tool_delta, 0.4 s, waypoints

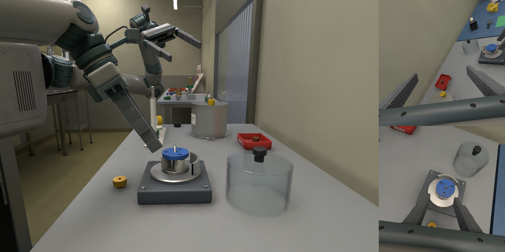R -76 133 442, 52 85 8, 22 -5 -97, 61. L -19 -84 806, 69 44 -58, -73 37 -58, 128. Base. Camera 1088, 0 22 97, 100 0 0

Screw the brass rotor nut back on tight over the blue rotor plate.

R449490494508468484488 L500500500 B500500500
